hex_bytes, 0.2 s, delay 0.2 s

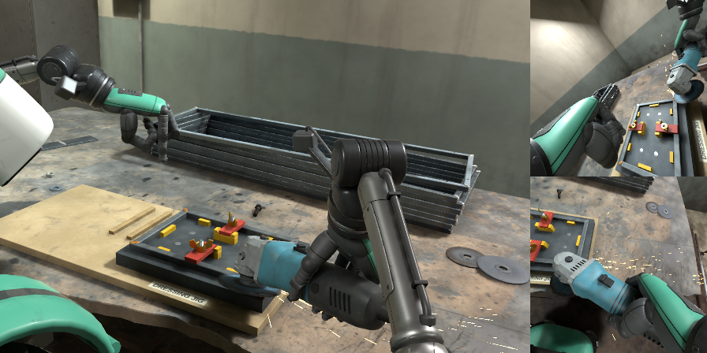R 81 373 553, -50 86 -9, 65 44 62, 27, tips 23 29 122, 19 78 124, 5 65 124, -12 64 120, -28 69 109. L -159 285 832, 34 94 5, -92 34 -18, 0, tips 21 -44 80, 18 -45 124, 6 -44 74, -10 -40 66, -23 -38 60. Base. Camera 500, 2 35 94, 100 -7 0

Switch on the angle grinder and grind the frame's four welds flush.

800800800800800800DEC800800800800800800800800800800800800800800800800800800800800800FFF800800800800800800800800800800800800800800800800800800
